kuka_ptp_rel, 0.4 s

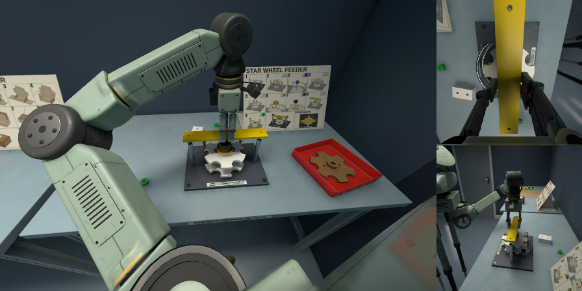R joints -27 110 61 109 60 109 18, 553 -213 176, 0 0 -100, -94 35 0, 43. Torso joints 607. Base. Head -25 43. Camera 231 -35 462, 66 -31 -69, -43 -90 0

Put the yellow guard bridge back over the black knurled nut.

PTP_REL {A1 -0.15, A2 -0.50, A3 0.47, A4 0.78, A5 0.47, A6 -0.53, A7 -0.18}
GRIP(33.8)
